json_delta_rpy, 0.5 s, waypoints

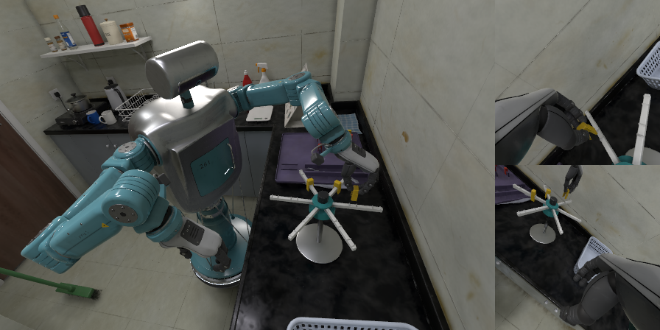R 490 -309 312, -24 -9 -97, 84 47 -26, 52, tips 15 14 124, 21 80 125, 4 80 125. L 665 86 292, 0 1 -100, -91 -42 0, 10, tips 15 -34 124, 24 -59 126, 6 -59 126. Base. Camera 782 -398 766, -58 53 -62, 75 65 -14

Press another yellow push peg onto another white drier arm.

{"right": {"position": {"x": -0.1, "y": 0.3, "z": 0.2}, "thumb": {"thumb_x": -0.2, "thumb_y": 0.2, "thumb_z": -0.1}, "index": {"index_x": -0.1, "index_y": -0.3, "index_z": -0.3}, "middle": {"middle_x": 0.0, "middle_y": 0.1, "middle_z": 0.0}}, "left": {"position": {"x": 2.7, "y": -4.2, "z": -14.8}, "rotation": {"roll": -0.5, "pitch": 0.0, "yaw": 0.5}, "grip": 0.00, "thumb": {"thumb_x": 0.6, "thumb_y": -7.3, "thumb_z": -2.4}, "index": {"index_x": -0.8, "index_y": 4.2, "index_z": -1.3}, "middle": {"middle_x": -0.2, "middle_y": 3.8, "middle_z": -1.4}}}
